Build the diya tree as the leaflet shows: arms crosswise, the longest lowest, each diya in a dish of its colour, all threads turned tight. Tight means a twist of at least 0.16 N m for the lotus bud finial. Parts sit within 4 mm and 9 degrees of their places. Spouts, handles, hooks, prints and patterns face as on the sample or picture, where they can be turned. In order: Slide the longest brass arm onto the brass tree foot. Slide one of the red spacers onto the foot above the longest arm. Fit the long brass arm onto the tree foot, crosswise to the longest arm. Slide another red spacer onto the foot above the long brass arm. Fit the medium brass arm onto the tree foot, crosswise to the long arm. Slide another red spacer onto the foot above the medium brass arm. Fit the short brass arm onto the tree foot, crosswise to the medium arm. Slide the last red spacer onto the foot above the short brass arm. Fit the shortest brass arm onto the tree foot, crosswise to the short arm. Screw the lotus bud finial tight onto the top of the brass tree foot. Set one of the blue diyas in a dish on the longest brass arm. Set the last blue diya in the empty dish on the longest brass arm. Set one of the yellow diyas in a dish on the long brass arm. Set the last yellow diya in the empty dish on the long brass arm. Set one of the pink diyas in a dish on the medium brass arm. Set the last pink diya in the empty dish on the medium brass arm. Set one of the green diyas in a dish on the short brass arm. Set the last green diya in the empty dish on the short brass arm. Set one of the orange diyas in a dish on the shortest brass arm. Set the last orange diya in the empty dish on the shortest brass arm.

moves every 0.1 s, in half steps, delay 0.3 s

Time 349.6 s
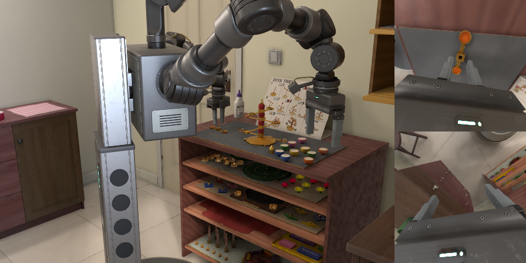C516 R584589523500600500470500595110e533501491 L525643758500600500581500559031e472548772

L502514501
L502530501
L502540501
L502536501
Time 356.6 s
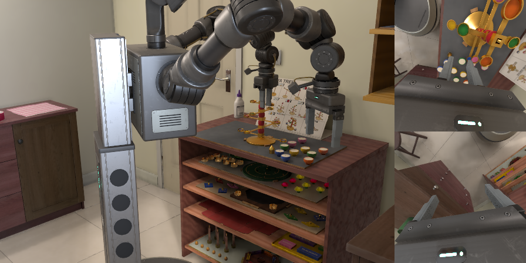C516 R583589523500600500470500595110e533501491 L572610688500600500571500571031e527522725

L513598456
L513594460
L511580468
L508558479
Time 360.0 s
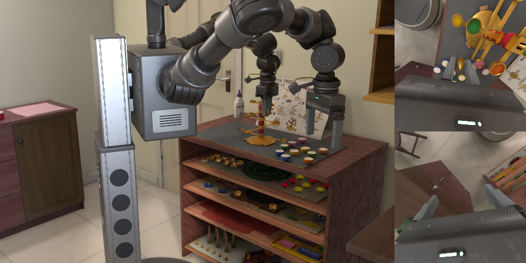C516 R583589523500600500470500595110e533501491 L571610692500600500560500580023e525522728

L504476574500488500500e473486523
L506492554500492500500e485498517
L503500528
L502500509
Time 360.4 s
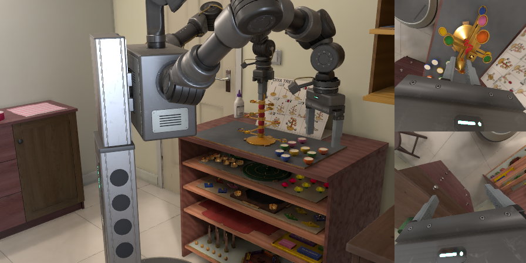C516 R583589523500600500470500595110e533501491 L571600709500600500552500585023e516514734

hold
hold
hold
L499506502
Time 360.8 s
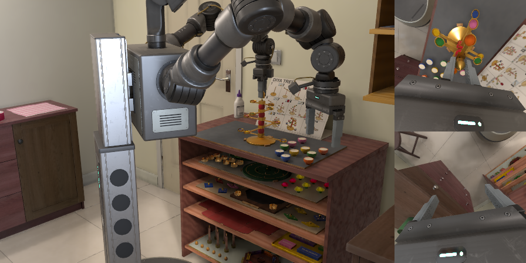C516 R583589523500600500470500595110e533501491 L571600713500600500551500586023e516514735

L498512501
L498516501
L498514499500502500500
L500508500500516500500
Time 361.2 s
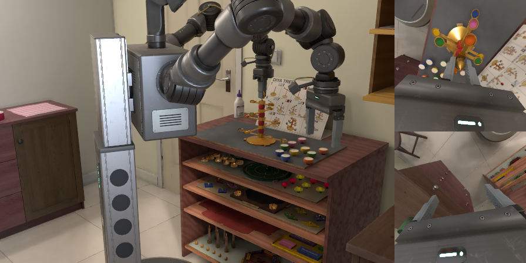C516 R583589523500600500470500595110e533501491 L571602713500600500551500586023e516515736

L500504500500534500500
L500504500500568500500
L500504500500596500500e496484491
L500504500500614500500e498490493
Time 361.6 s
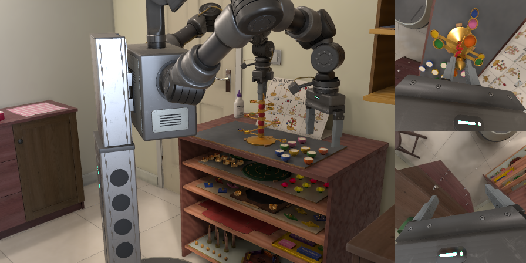C516 R583589523500600500470500595110e533501491 L571603713500600500559500581023e516516736

L500504500500618500500
L500504500500618500500e501500498
L500504500500618500500e501504502
L500504500500616500500
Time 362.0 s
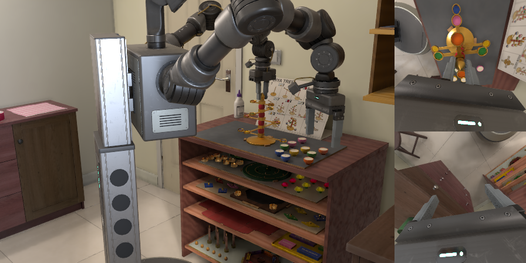C516 R583589523500600500470500595110e533502491 L571603713500600500597500525023e516514735

L501502498500618500500e501506502
L501502498500620500500
L501502498500618500500
L501502498500618500500e502500501
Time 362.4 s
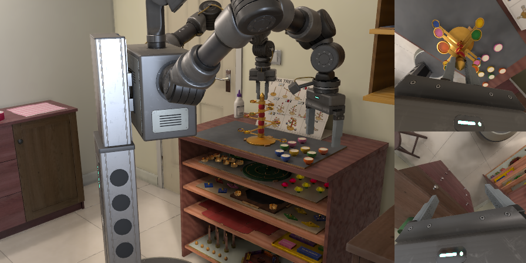C516 R583589523500600500470500595110e533501491 L571603713500600500586500449023e516514734

L501502498500618500500
L501502498500618500500e501506502
L499502498500618500500
L499502498500616500500e499504502
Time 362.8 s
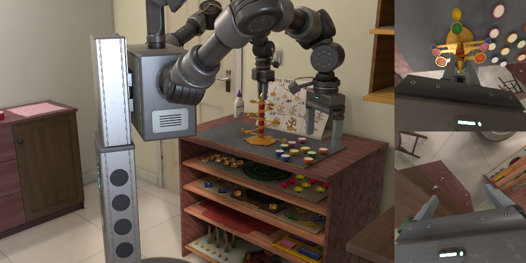C516 R583589523500600500470500595110e533501491 L572603713500600500525500403023e516513734

L499502498500616500500
L498502499500618500500e502502501
L498502499500616500500e501504502
L498502499500616500500
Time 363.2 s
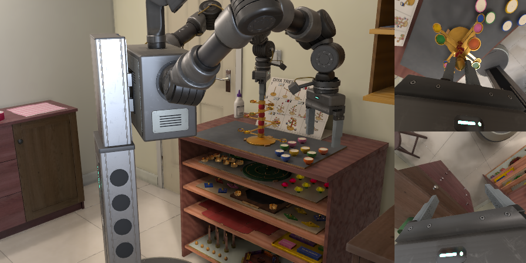C516 R584589523500600500470500595110e533502491 L571603712500600500449500414023e516513734

L498502499500616500500e501504502
L498502499500616500500
L498502499500614500500
L498502499500602500500
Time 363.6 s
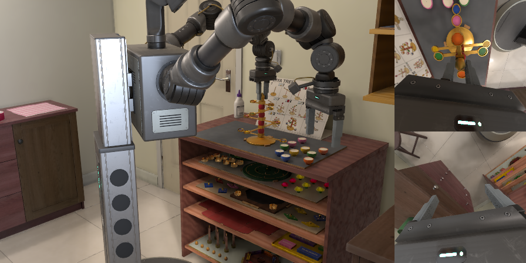C516 R583589523500600500470500595110e533501491 L571603712500600500403500475023e516513734

L498502499500582500500
L498502499500550500500
hold
hold
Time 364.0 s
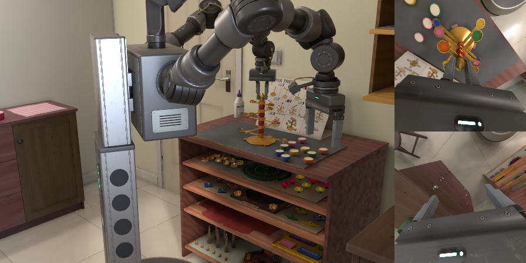C516 R583589523500600500470500595110e533501491 L571603712500600500409500542023e516511733

hold
L500502500500486500510
L500502500500466500507
L500502500500430500500
L500500500500400500500
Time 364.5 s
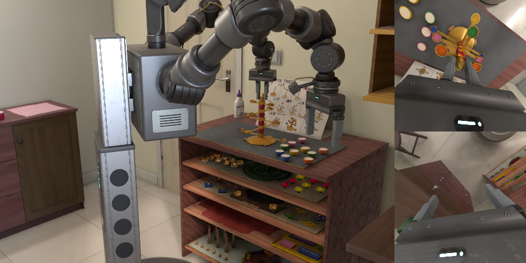C516 R583589523500600500470500595110e533501491 L571603712500600500413500550023e516511733

L500500500500382500500
L499500502500380500500
L499500502500380500500
L500500500500378500500
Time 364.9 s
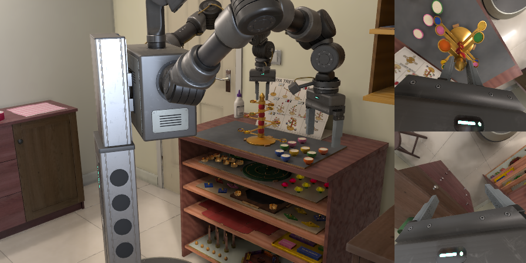C516 R583589523500600500470500595110e533501491 L571604712500600500400500502030e516514735

L500500500500378500500e501506502
L500500500500378500500e501498498
L500498500500378500500
L500500500500378500500e501498498
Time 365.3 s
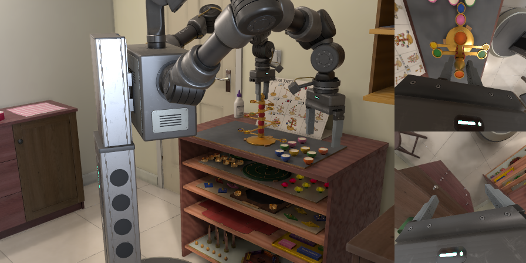C516 R583589523500600500470500595110e533501491 L571604712500600500430500428030e517518737

L500500500500380500500
L500500500500380500500e499494496
L498500499500378500500e500498500
L500500500500378500500
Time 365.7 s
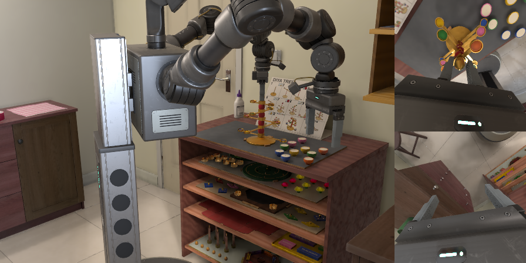C516 R583589523500600500470500595110e533501491 L571604713500600500505500400030e516518737

L500500500500378500500e500500500
L499500502500378500500
L499498502500378500500e499494496
L500500500500378500500e501496498
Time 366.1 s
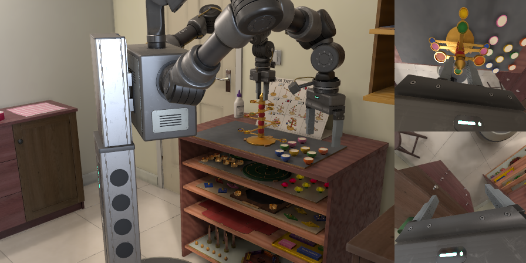C516 R583589523500600500470500595110e533501491 L571604712500600500576500435030e517518737

L500500500500378500500
L500500500500378500500e500500500
L500500500500378500500
L500498500500380500500e499494496
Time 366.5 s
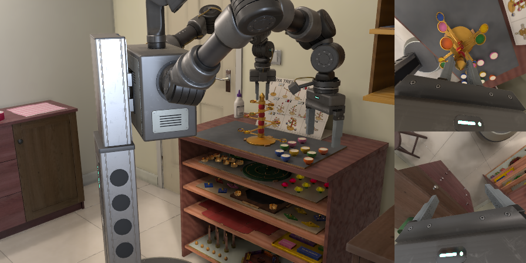C516 R583589523500600500470500595110e533501491 L571603713500600500599500511030e517518737

L498500499498380499500e498496499
L499500502500378500500
L500500500500378500500e500500500
L500500500500382500490e500500500
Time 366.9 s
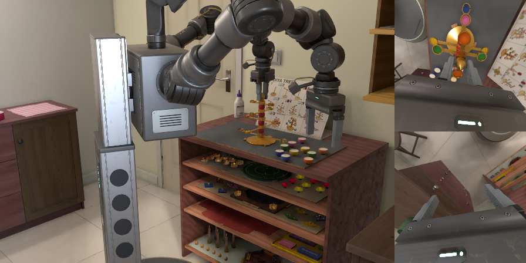C516 R584589523500600500470500595110e533501491 L571604713500600500560500580030e516517737

L500498500500398500500
L498500499498422499500
L499500502498472499500
L500500500500522500500
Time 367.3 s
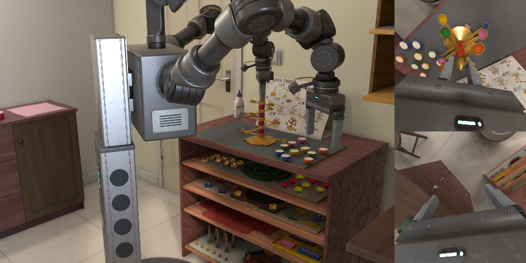C516 R584589523500600500470500595110e533501491 L571603713500600500484500599030e517518737

L500500500500570500500e498484491
L500500500500602500496
L500500500500618500500
L500500500500618500500e498480487
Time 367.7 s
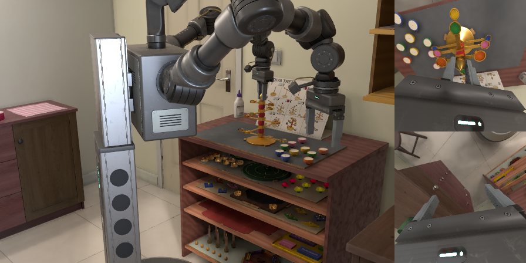C516 R583589523500600500470500595110e533501491 L571603713500600500473500596023e517518737

L500500500500618500500
L500500500500620500500
L500500500500620500500e501496496
L500500500500622500500
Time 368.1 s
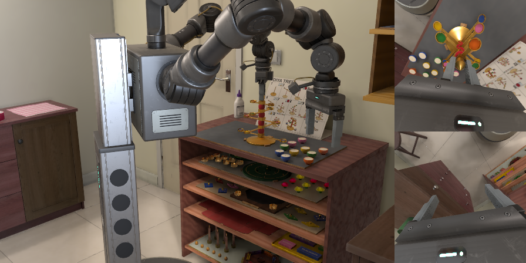C516 R583589523500600500470500595110e533502491 L571603713500600500547500588023e516514735

L500500500500622500500e501504502
L500500500500620500500
L500500500500620500500e501504502
L498500499500620500500
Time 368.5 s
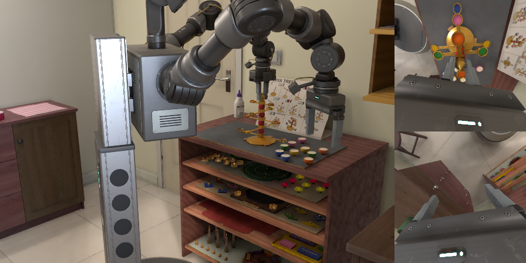C516 R583589523500600500470500595110e533502491 L571603713500600500596500526023e516513734

L498500499500620500500e501506504
L498500499500620500500
L498500499500620500500e501504502
L498500499500622500500
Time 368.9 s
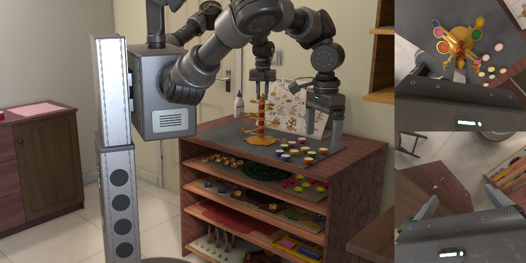C516 R584589523500600500470500595110e533501491 L571603713500600500586500448023e516513734

L498500499500620500500e500500500
L498500499500620500500e499504504
L498500499500620500500
L498500499500622500500e499504504
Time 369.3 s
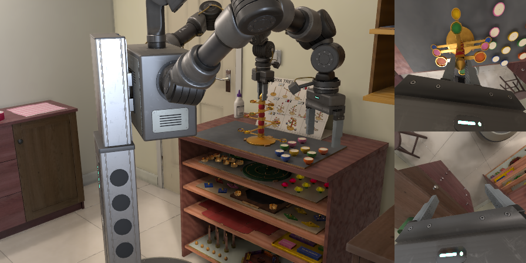C516 R584589523500600500470500595110e533501491 L571604713500600500522500402023e516513734

L498500499500620500500
L498500499500620500500e499504502
L498500499500620500500
L500500500500616500500e500498500
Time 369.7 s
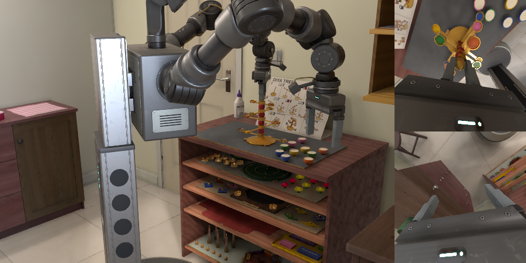C516 R584589523500600500470500595110e533501491 L571604713500600500444500417023e516514734

L500500500500600500500e501504504
L500500500500574500500
L500500500500542500500
hold
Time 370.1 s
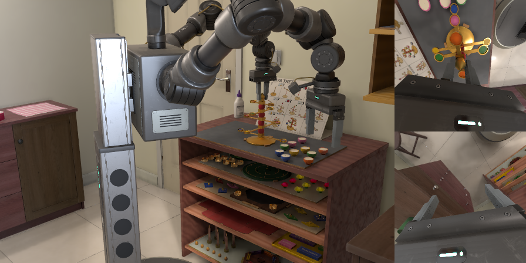C516 R584589523500600500470500595110e533501491 L571604713500600500402500481023e516514734

hold
hold
L500500500500486500510
L500500500500468500507
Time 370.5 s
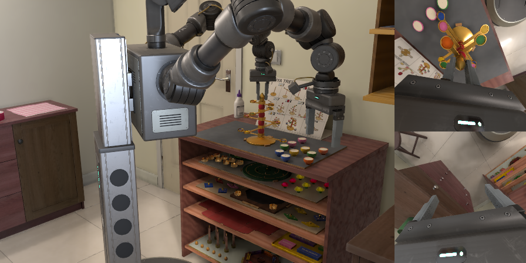C516 R583589523500600500470500595110e533501491 L571604713500600500400500507023e516514734

L500500500500434500500
L500500500500402500500
L498500501500384500500
L499500502500378500500
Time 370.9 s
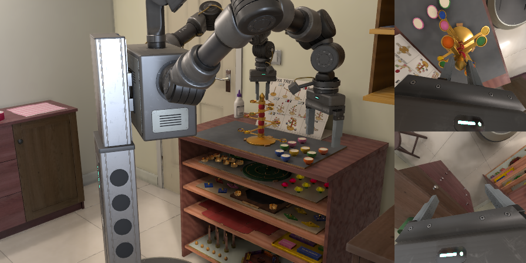C516 R583589523500600500470500595110e533501491 L571604713500600500400500493030e516515735

L500500500500380500500e499504504
L500500500500380500500
L498500499500380500500e498496499
L498500499500378500500e498498499
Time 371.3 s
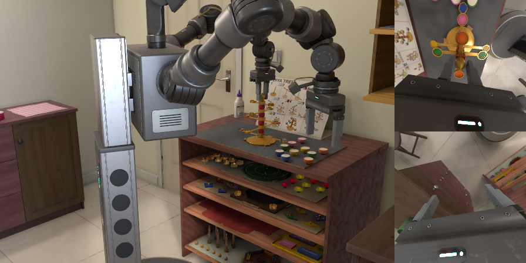C516 R583589523500600500470500595110e533501491 L571604713500600500433500426030e517518737

L500500500500378500500
L500500500500378500500e499496498
L500500500500378500500
L500498500500380500500e499494498
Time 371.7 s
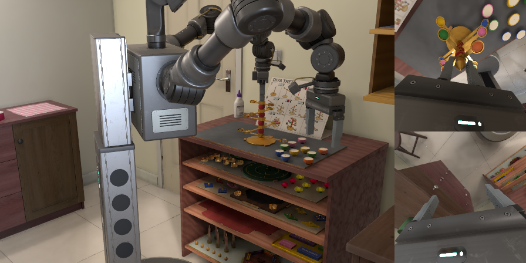C516 R583589523500600500470500595110e533501491 L571604713500600500508500400030e517518737

L500500500500380500500e500500500
L500500500500378500500e500498500
L500500500500378500500e500498500
L500500500500378500500
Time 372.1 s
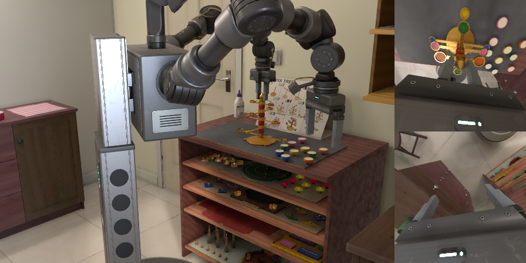C516 R583589523500600500470500595110e533501491 L571604713500600500578500437030e516518737

L500500500500378500500e500500500
L498500499500378500500e501500498
L499498502500380500500e499496498
L498500499500378500500e498498499
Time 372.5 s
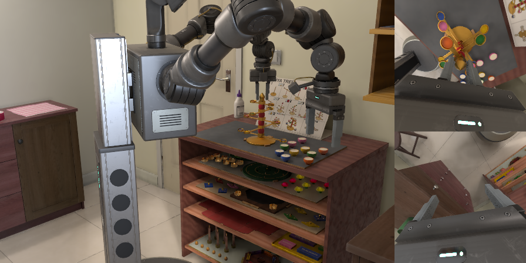C516 R583589523500600500470500595110e533501491 L571604713500600500599500514030e517518737

L500500500500378500500
L500500500500378500500e500500500
L500500500500378500500e500498500
L500498500500382500490
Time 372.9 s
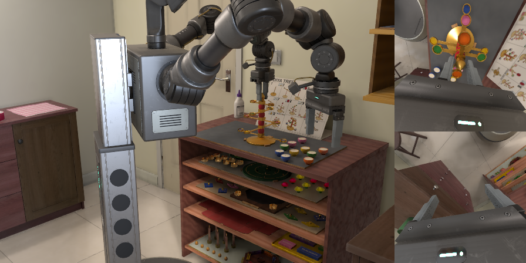C516 R583589523500600500470500595110e533502491 L571604713500600500558500582030e516518737

L498500499498396499500
L499500502498420499500e500512506
L500500500500472500500
L500500500500522500500
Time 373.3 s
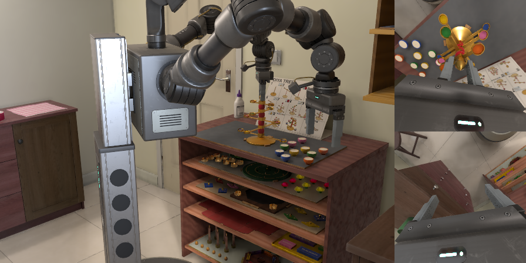C516 R583589523500600500470500595110e533501491 L571603713500600500481500598024e517519738

L500500500500572500500
L500500500500602500500e498482491
L500500500500616500500
L500500500500620500500
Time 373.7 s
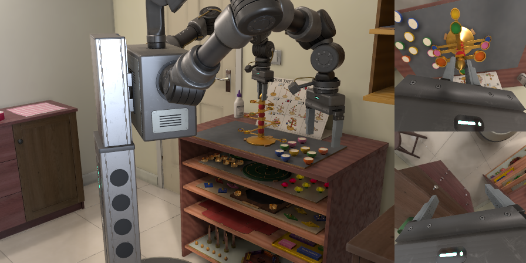C516 R583589523500600500470500595110e533502491 L571603713500600500471500596023e517519737

L500500500500620500500e498480487
L500500500500620500500
L500500500500620500500e500492494
L500500500500620500500
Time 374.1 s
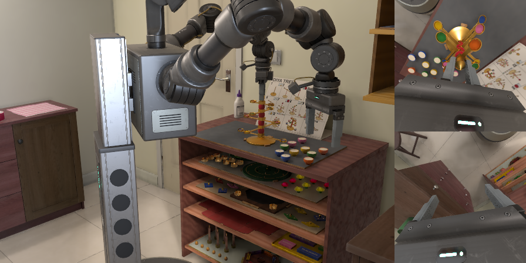C516 R583589523500600500470500595110e533501491 L571603713500600500546500589023e516515736

L500500500500620500500e500500500
L500500500500620500500
L500500500500620500500e500500500
L498500499500620500500e501504502
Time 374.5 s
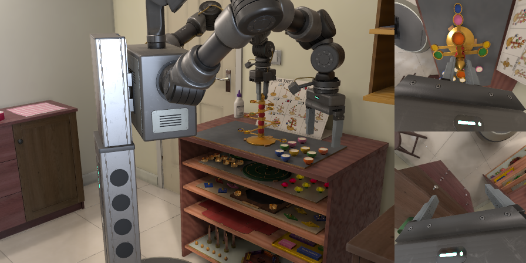C516 R584589523500600500470500595110e533501491 L571603713500600500596500528023e516514734

L498500499500620500500
L498500499500620500500e499502502
L498500499500620500500
L498500499500620500500e499502502
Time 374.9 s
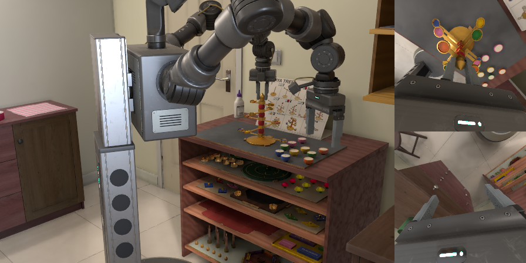C516 R584589523500600500470500595110e533501491 L571603713500600500587500451023e516514734

L498500499500622500500
L498500499500620500500e499500502
L498500499500620500500e499504504
L498500499500620500500
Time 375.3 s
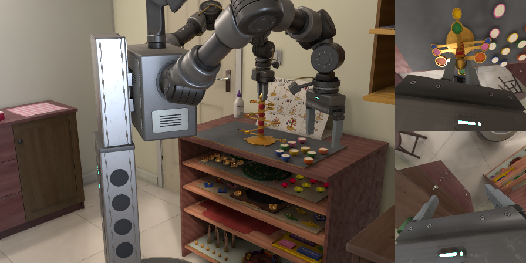C516 R584589523500600500470500595110e533501491 L571604713500600500524500403023e516513734

L498500499500620500500e499504502
L498500499500620500500
L498500499500620500500e499502502
L498500499500616500492
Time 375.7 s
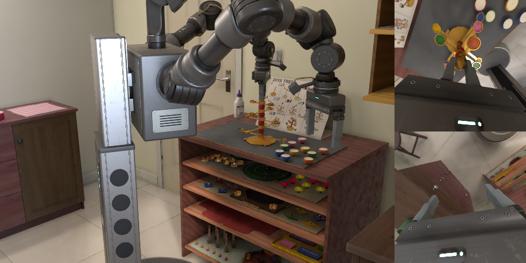C516 R584589523500600500470500595110e533502491 L571604713500600500446500416023e516513734

L500500500500598500500e500500500
L500500500500574500500
L500500500500542500500
L500500500500518500500
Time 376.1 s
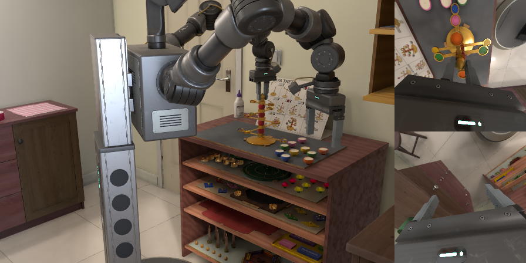C516 R584589523500600500470500595110e533502491 L571604713500600500402500479023e516513734

hold
hold
hold
hold
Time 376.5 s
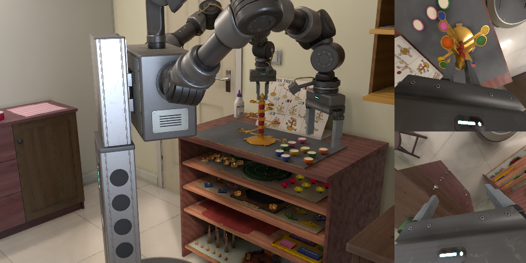C516 R583589523500600500470500595110e533502491 L571604713500600500400500505023e516513734

L500500500500486500510
L500500500500468500507
L500500500500432500500
L499500502500402500500
L499500502500384500500
